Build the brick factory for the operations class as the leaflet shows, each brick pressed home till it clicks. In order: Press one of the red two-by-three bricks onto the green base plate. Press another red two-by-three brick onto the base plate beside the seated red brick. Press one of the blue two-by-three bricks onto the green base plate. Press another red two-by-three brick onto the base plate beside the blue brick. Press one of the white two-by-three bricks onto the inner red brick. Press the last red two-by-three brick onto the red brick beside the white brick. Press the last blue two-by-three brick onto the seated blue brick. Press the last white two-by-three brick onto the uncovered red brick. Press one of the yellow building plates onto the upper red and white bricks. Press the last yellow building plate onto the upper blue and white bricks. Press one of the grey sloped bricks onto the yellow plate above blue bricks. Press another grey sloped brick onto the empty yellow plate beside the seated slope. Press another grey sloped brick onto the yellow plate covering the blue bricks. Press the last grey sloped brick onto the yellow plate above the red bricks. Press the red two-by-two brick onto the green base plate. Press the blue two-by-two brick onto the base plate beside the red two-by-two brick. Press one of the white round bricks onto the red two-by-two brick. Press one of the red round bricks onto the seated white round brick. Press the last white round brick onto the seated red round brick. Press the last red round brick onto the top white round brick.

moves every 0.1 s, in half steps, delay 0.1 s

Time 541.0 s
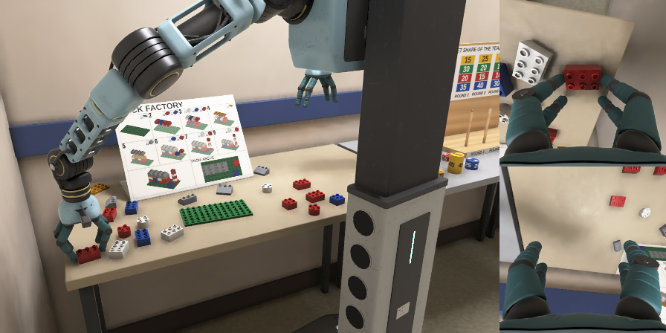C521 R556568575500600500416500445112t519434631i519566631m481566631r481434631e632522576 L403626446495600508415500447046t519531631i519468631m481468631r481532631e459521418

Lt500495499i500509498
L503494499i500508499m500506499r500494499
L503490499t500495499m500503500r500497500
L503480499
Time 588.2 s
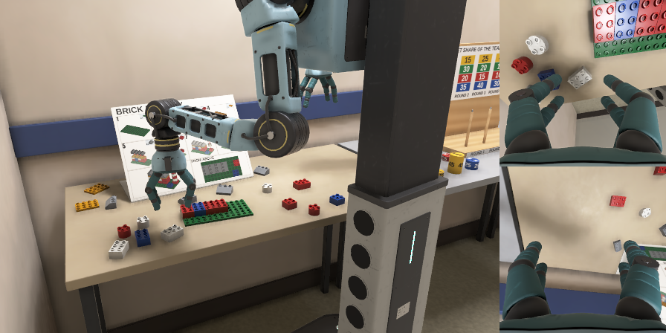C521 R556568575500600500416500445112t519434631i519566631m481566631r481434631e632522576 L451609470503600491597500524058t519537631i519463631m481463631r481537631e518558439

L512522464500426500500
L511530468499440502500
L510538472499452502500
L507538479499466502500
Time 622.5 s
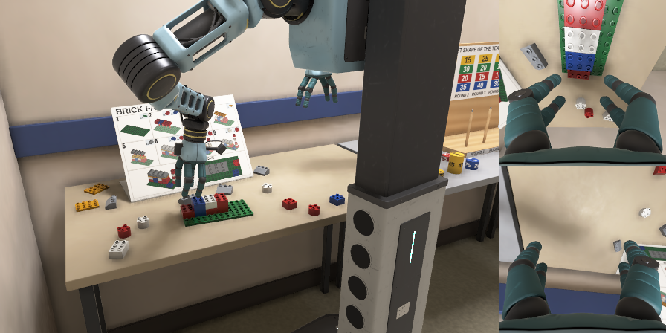C521 R556568575500600500416500445112t519434631i519566631m481566631r481434631e632522576 L457607490483598493543501410059t518537631i519462631m481464631r481536631e456524425

L461456440501416498500r500501500
L458470442501404496500
L460480444503400497500
L462488449503398499500
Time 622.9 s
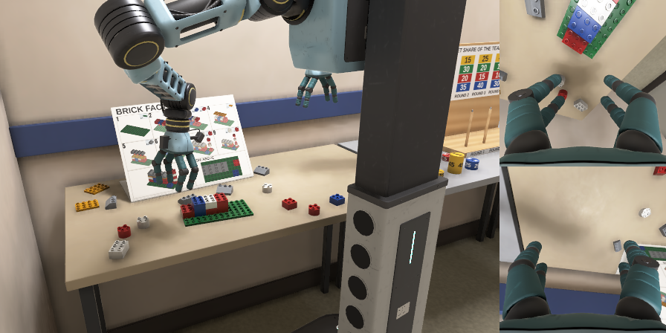C521 R556568575500600500416500445112t519434631i519566631m481566631r481434631e632522576 L450600478492599486587500450059t518537631i519462631m481464631r481537631e451504421

L465496452503398499500
L467502455504396499500
L468508458504396499500
L468512458504396501500
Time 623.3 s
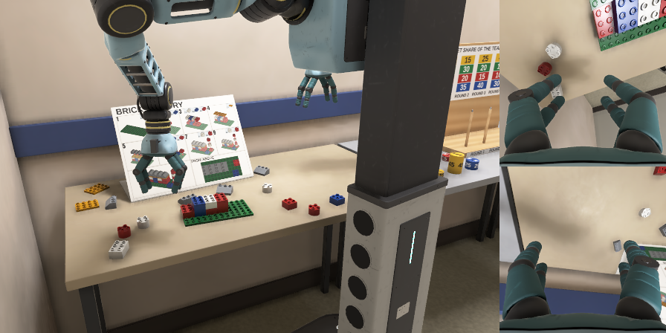C521 R556568575500600500416500445112t519434631i519566631m481566631r481434631e632522576 L444600471501599486600500504059t518537631i519462631m481464631r481537631e449495422

L468518458502398501500
L469520456503398503500
L467524455503398503500
L464526450503398503500
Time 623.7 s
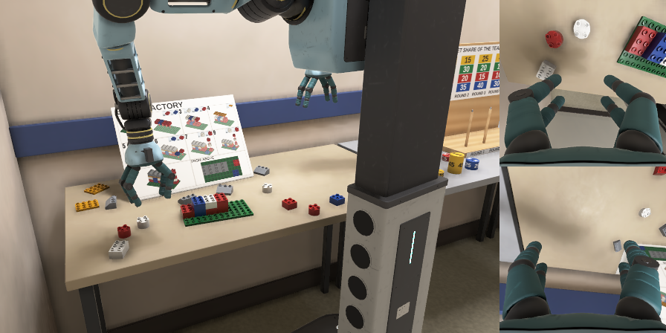C521 R556568575500600500416500445112t519434631i519566631m481566631r481434631e632522576 L438603463508599491578500563059t518537631i519462631m481464631r481537631e448489423

L462530445501402503500
L460534438501410503500
L460540436501422504500
L466548444501440504500
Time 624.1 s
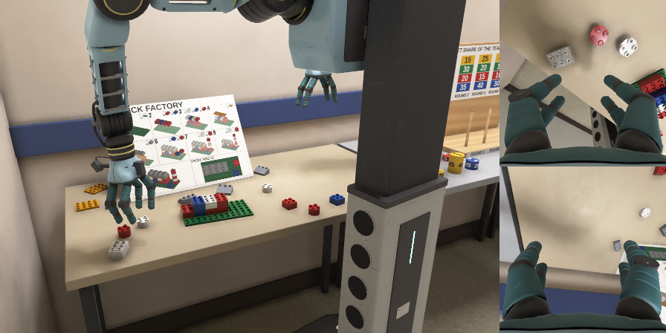C521 R556568575500600500416500445112t519434631i519566631m481566631r481434631e632522576 L431609454510599497529500596059t518537631i519462631m481464631r481537631e449489422

L476550458499458502500
L487544475499476502500
L494536487499486502500
L499522496
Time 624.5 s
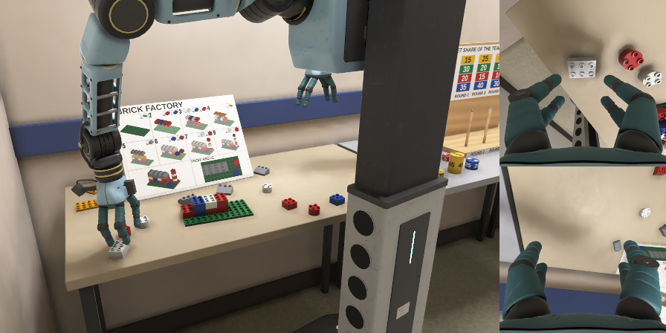C521 R556567575500600500416500445112t519434631i519566631m481566631r481434631e632522576 L427618447510600500503500600059t518537631i519462631m481464631r481537631e450496420

hold
hold
hold
hold
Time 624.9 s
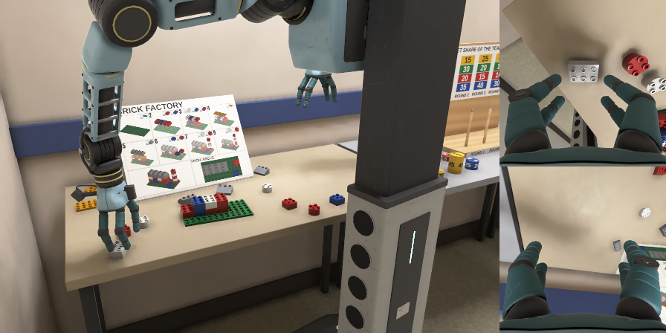C521 R556568575500600500416500445112t519434631i519566631m481566631r481434631e632522576 L427620446509600500502500600059t518537631i519462631m481464631r481537631e450499420

hold
L504508499
L506516502
L506526502
L504528501
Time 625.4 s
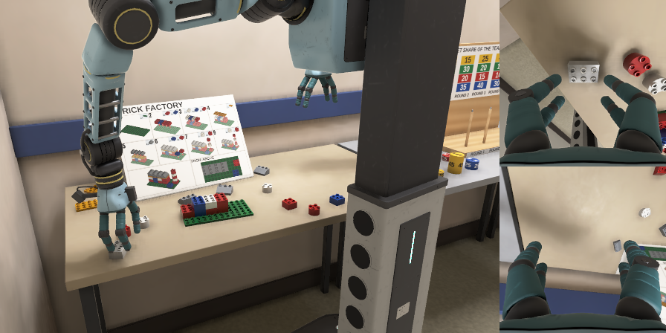C521 R556568575500600500416500445112t519434631i519566631m481566631r481434631e632522576 L427621447509600500502500600059t518537631i519462631m481464631r481537631e451501420

L503524499
L503516499
hold
hold
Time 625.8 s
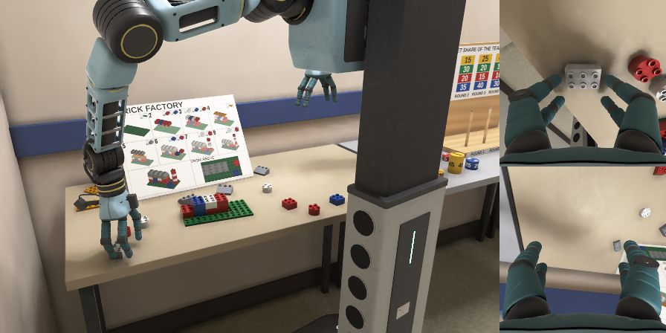C521 R556568575500600500416500445112t519434631i519566631m481566631r481434631e632522576 L427626447509600500502500600059t518537631i519462631m481464631r481537631e452506419

hold
Lt500495500i500505500m500505500r500495500
hold
Lt500495500i500505500m500505500r500495500
Lt500495500i500505500m500505500r500495500
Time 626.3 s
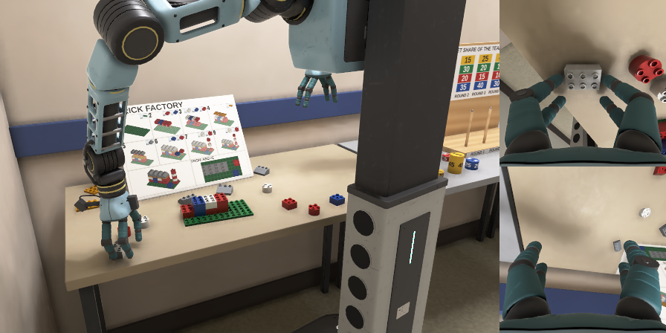C521 R556568575500600500416500445112t519434631i519566631m481566631r481434631e632522576 L427626447509600500502500600052t518534631i519465631m481467631r481534631e452506419

Lt500499500i500502500m500501500r500498500
Lt500496499i500507499m500507499r500493499
Lt500496499i500507499m500507499r500493499
L502494501t500495500i500507499
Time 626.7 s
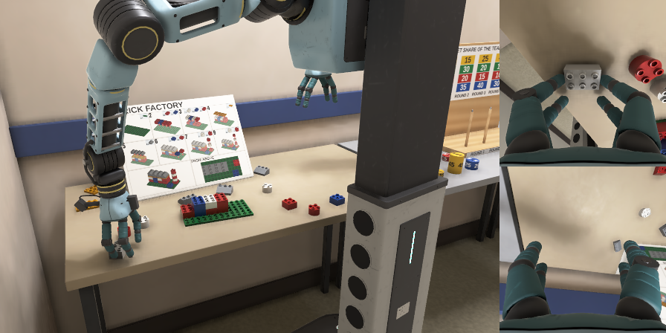C521 R556568575500600500416500445112t519434631i519566631m481566631r481434631e632522576 L427626447509600500502500600046t518531631i519469631m481470631r481530631e452506419

L502490501t500495500i500508499m500504500r500496500
L503480499m500503500r500497500
L503472499
L503464499t500495499
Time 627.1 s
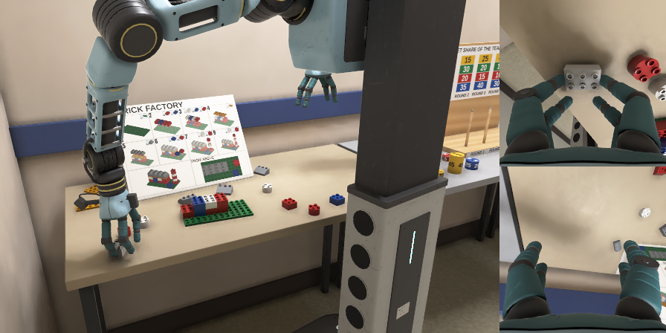C521 R556568575500600500416500445112t519434631i519566631m481566631r481434631e632522576 L427625447509600500502500600044t518529631i519470631m481477630r481523630e452505419

L504464499
L503474499
hold
L502496501
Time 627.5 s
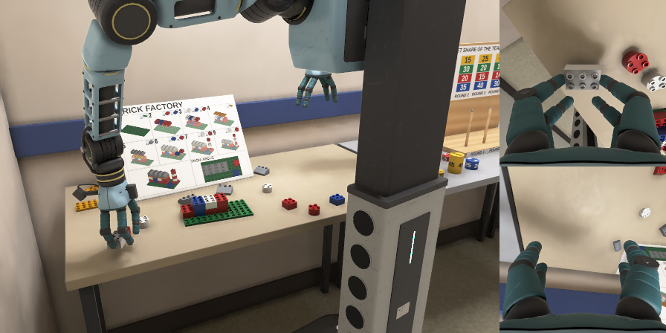C521 R556568575500600500416500445112t519434631i519566631m481566631r481434631e632522576 L427619447509600500502500600044t518529631i519470631m481478630r481522630e450497420

hold
hold
L508490509500506500500
L513482519500514500500
L521474537499528502500
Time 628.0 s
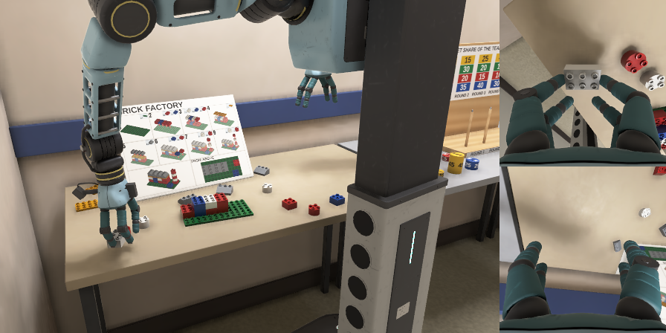C521 R556568575500600500416500445112t519434631i519566631m481566631r481434631e632522576 L427618447509600500503500600044t518529631i519470631m481478630r481522630e450497420

L528468548500544500500
L532466555500562500500
L532466555500578500500
L530468550502590501500
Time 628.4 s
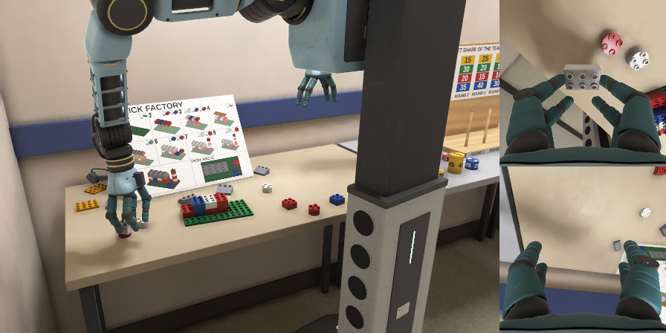C521 R556568575500600500416500445112t519434631i519566631m481566631r481434631e632522576 L431613455509600497527500596044t518529631i519470631m481478630r481522630e449494421

L527470545502596501500
L525476538500600500500
L524480535500600500500
L522482535500600500500
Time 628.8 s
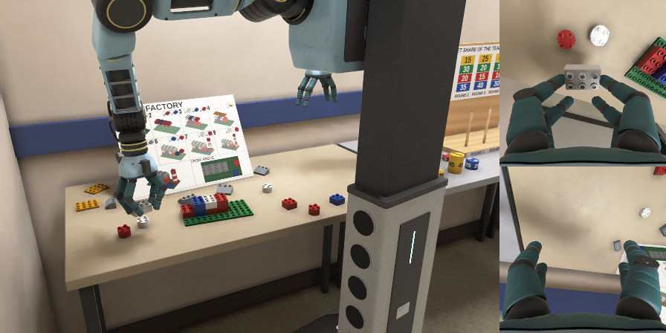C521 R556568575500600500416500445112t519434631i519566631m481566631r481434631e632522576 L436608463505600493575500566044t518529631i519470631m481478630r481522630e449494421

L522484535501600498500
L522488535501600498500
L522490535500598500500
L522492535500598500500
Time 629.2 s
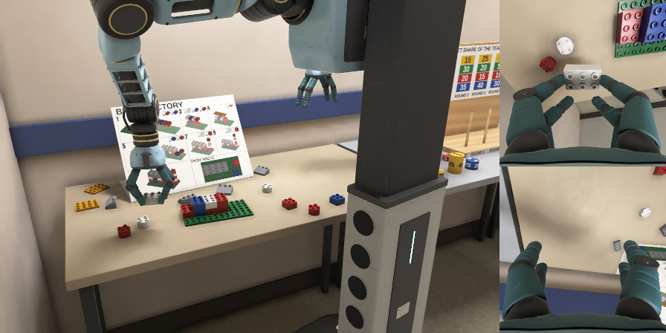C521 R556568575500600500416500445112t519434631i519566631m481566631r481434631e632522576 L440605469501600492600500509043t518529631i519470631m481478630r481522630e449496421

L525494538500600500500
L526496542500598500500
L525498544500596500500
L525502546502588501500
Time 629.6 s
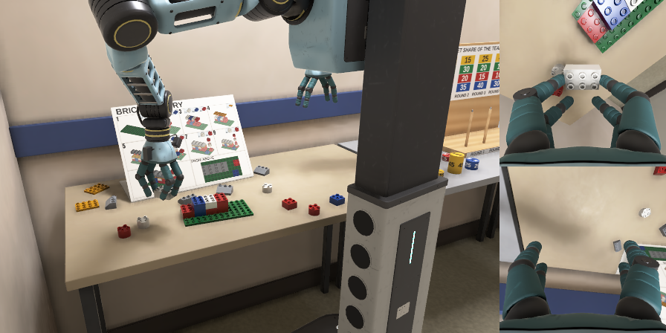C521 R556568575500600500416500445112t519434631i519566631m481566631r481434631e632522576 L443605476496600492586499450043t518529631i519470631m481478630r481522630e450502421

L526508547502578501500
L526518547500566500500
L524530542500554500500
L519542532500542500500
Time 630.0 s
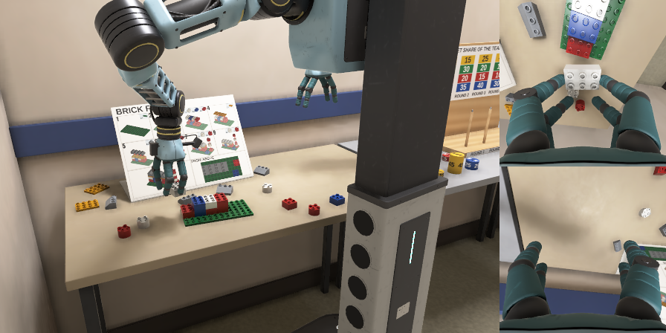C521 R556568575500600500416500445112t519434631i519566631m481566631r481434631e632522576 L448606485493600496551500414043t518529631i519470631m481478630r481522630e452511422

L513548519502532501500
L508544507500520500500
L504536501
L503522499
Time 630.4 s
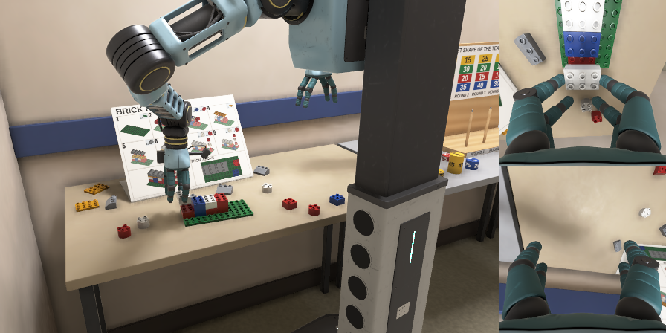C521 R556568575500600500416500445112t519434631i519566631m481566631r481434631e632522576 L450614489492600497531500405043t518529631i519470631m481478630r481522630e454520425

hold
hold
hold
L506500502t500493499i500512498m500503499r500496499
L509502503500498500500t500486497i500523494m500514495r500485495
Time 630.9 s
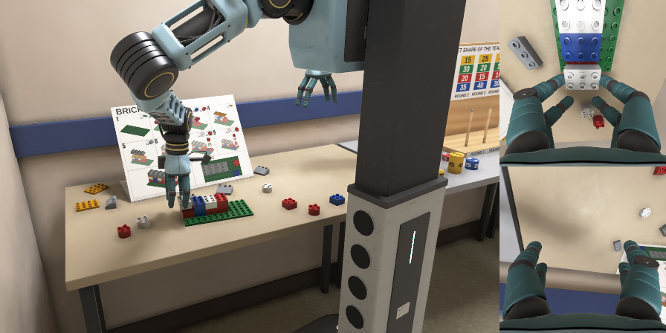C521 R556568575500600500416500445112t519434631i519566631m481566631r481434631e632522576 L450617489492600497530499405043t518529631i519470631m481478630r481522630e455522426

L511504504t500477493i500534487m500525489r500475489
L509504503t500476491i500537484m500524488r500476488
L506504500t500473490i500540483m500518491r500483491
L503504499t500474491m500513494r500488494
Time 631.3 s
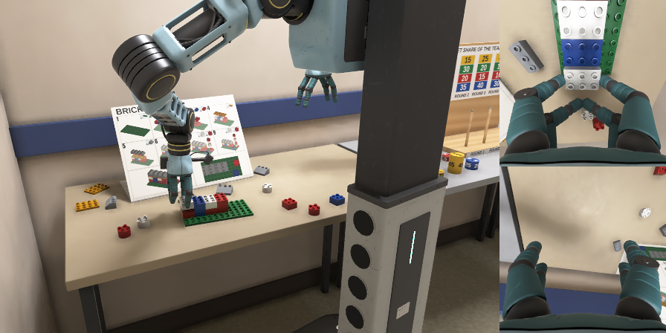C521 R556568575500600500416500445112t519434631i519566631m481566631r481434631e632522576 L451618490492600497531499405041t518528630i519470631m481494624r481506624e456524426

L501506498
L501506498
L503508499
L503510499
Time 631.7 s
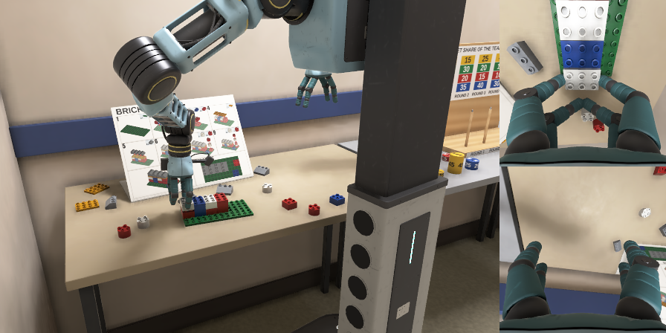C521 R556568575500600500416500445112t519434631i519566631m481566631r481434631e632522576 L452619490492600497531499405041t518527630i519470631m481495625r481506625e456524426

L503512499
L503516499
L503520499
L501522498
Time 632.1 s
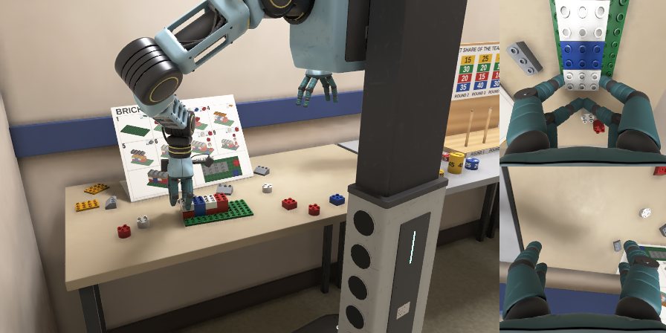C521 R557568575500600500416500445112t519434631i519566631m481566631r481434631e632522576 L452619490492600497531500405041t518527630i519470631m481495625r481506625e456525426

L503520499499500502500
hold
hold
hold
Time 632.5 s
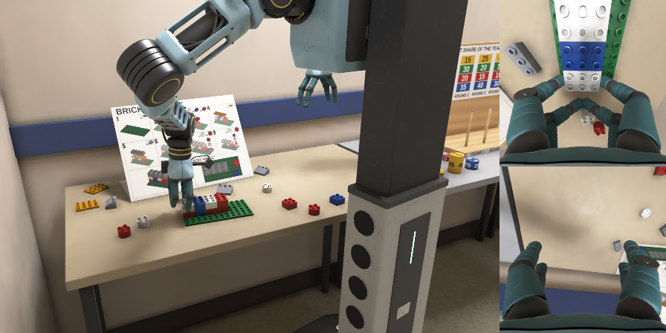C521 R557568575500600500416500445112t519434631i519566631m481566631r481434631e632522576 L452620490492600498531500405041t518528630i519471631m481495625r481506625e457526427

L501506498t501480494i500531489m500509495r500490495
L501498498t500493499i500511498m500503499r500497499
L501496498t500501500i500499500m500499500r500501500
L503496499t500503500i500497500m500497500r500503500
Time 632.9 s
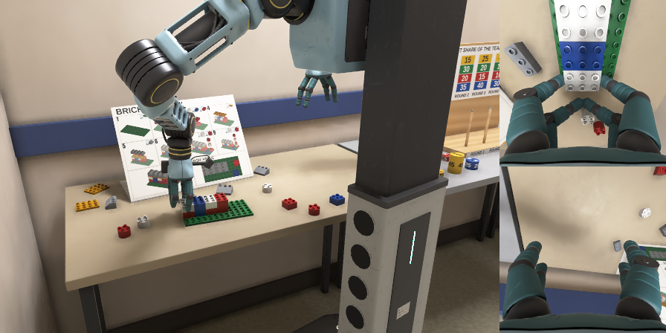C521 R556568575500600500416500445112t519434631i519566631m481566631r481434631e632522576 L452620490492600497531500405042t518529630i519470631m481494625r481507625e456526427

L503494499t500504500i500495500m500495500r500505500
L503492497t500511500i500489500m500478504r500521504
L501488496t500509500i500492500m500476505r500523505
L501484498t500503500i500498500m500478504r500521504
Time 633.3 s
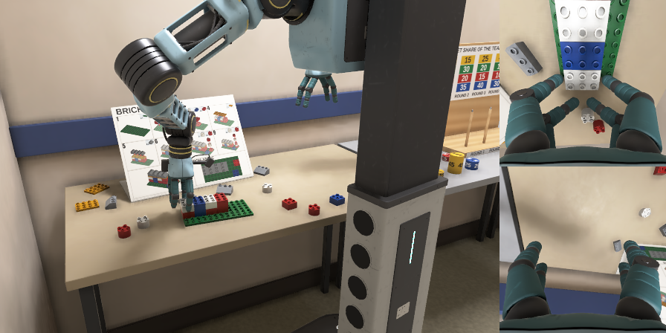C521 R556568575500600500416500445112t519434631i519566631m481566631r481434631e632522576 L452619490492600497531500405058t518537631i519463631m481482628r481518628e456525426

L500474500t501498500i500502500m500487502r500513502
L502466501m500493501
L503462499m500496501
L503462499
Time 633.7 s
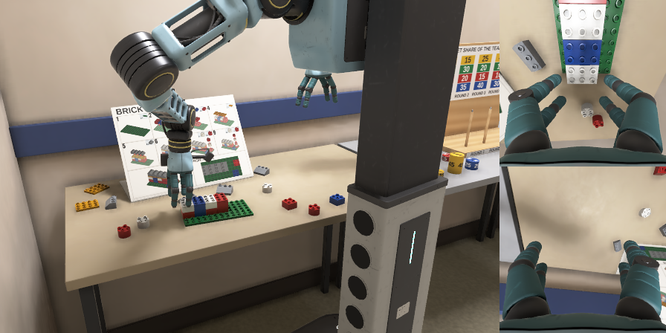C521 R556568575500600500416500445112t519434631i519566631m481566631r481434631e632522576 L452615490492600497531500405058t519537631i519463631m481466631r481535631e455522426

L501468498r500502500
L501476498
hold
hold
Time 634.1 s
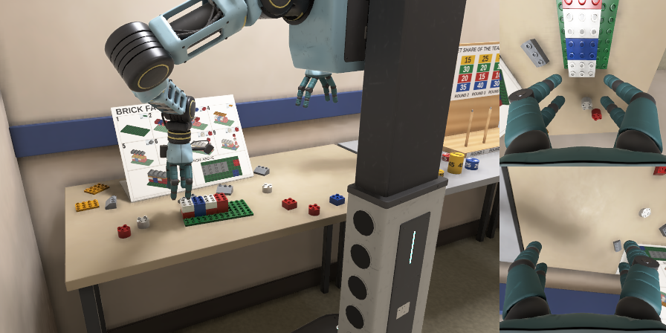C521 R556568575500600500416500445112t519434631i519566631m481566631r481434631e632522576 L452609490492600497531500405058t519537631i519463631m481464631r481536631e453518424

hold
Lm500499500
Lt500504502i500496501m500495501r500504502
Lt500514503i500487502m500486502r500514503
Lt500520501i500477501m500477501r500522501
Lt500523499i500476499m500475499r500524499
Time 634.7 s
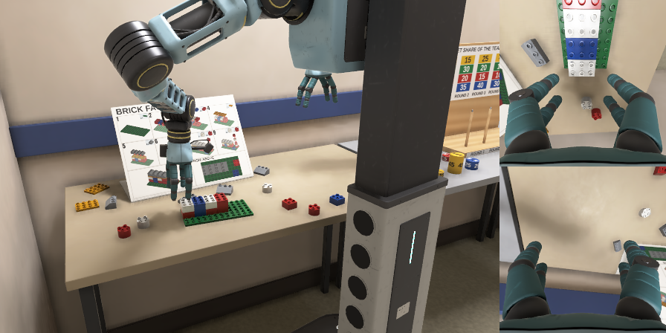C521 R556568575500600500416500445112t519434631i519566631m481566631r481434631e632522576 L452609490492600497531500405075t519546633i519456633m481456633r481545633e453518424

Li500482498r500518498
Lr500510498
Li500496499
hold
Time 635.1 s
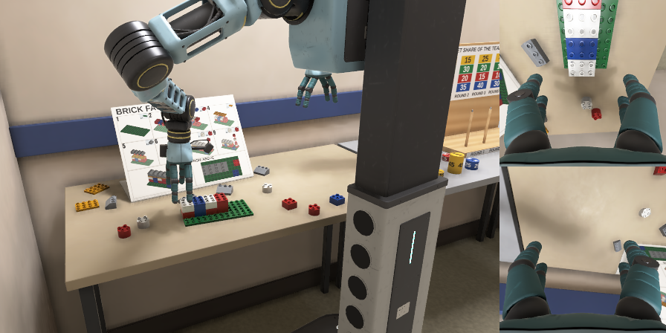C521 R556568575500600500416500445112t519434631i519566631m481566631r481434631e632522576 L452609490492600497531500405112t519566632i519434631m481435631r481566631e453518424

L502498501t499495500i500506500m500505500r500495500
L510494501t499489500i500512500m500512500r500488500
L522490503
L539488503t500490499i500510499m500510499r500489499
L551486505t500490499i500510499m500510499r500489499
